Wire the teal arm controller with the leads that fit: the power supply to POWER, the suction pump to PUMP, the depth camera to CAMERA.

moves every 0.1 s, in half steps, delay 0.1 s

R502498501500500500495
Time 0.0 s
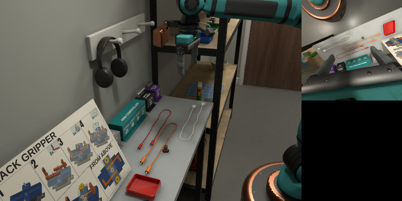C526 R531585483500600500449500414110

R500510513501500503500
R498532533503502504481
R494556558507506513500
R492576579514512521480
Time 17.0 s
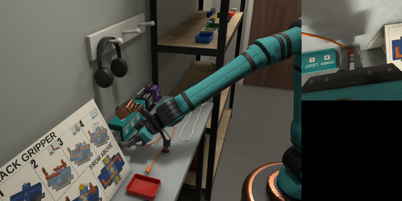C526 R472657468429568520474500404012

R466516518503520511500
R475512514
hold
hold
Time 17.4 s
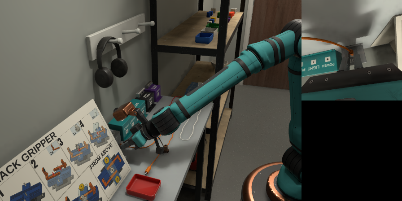C526 R467660470428564529463500407012

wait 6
R497496501
R495498502
R492498503
R488498505
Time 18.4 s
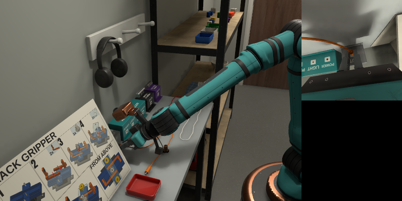C526 R466660470428563529463500407012

R488496505
R487496507
R487496507
R486496506
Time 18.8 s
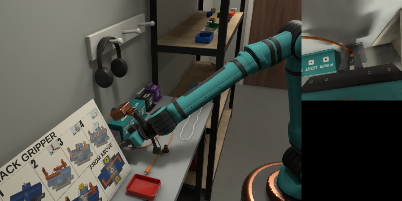C526 R464660471428563529463500407012

R485496508
R483496507
hold
hold
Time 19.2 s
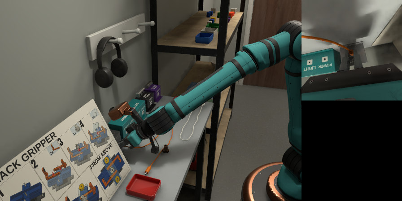C526 R463660471429564529462500407012

R491496504
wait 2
R497496501
R503496499
R505496498
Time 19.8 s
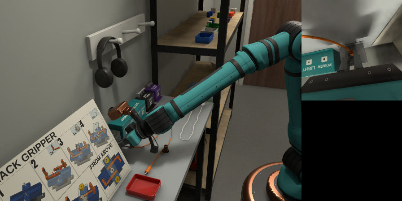C526 R462660471429564529462500407012

hold
hold
hold
hold
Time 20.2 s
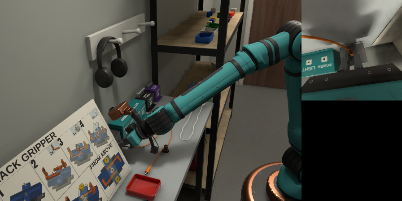C526 R462660471428563529463500407012

R503496499500500500518
R502496501
hold
hold
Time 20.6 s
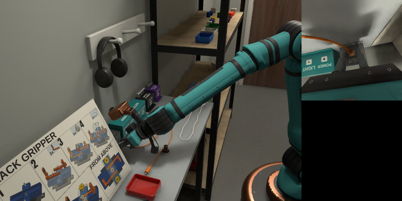C526 R463660471428563529463500407030

hold
hold
R515476492499494497500
R528458485497488494500
R537450481495476488500
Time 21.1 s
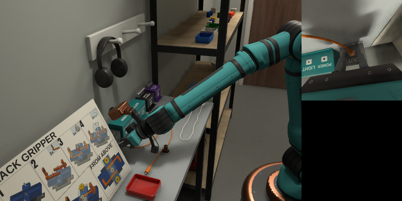C526 R463659471428564528464500407030

R538458479493466483500
R534470477494458481500
R532478474496454482500
R534482470497452485500
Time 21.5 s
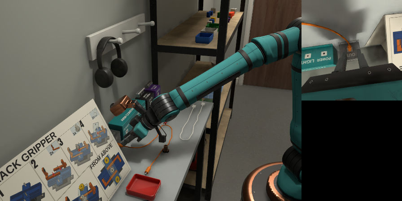C526 R469653468431571514481500402030

R535488469498450487500
R537490468498448490500
R540492467501446494500
R540494467499446497500
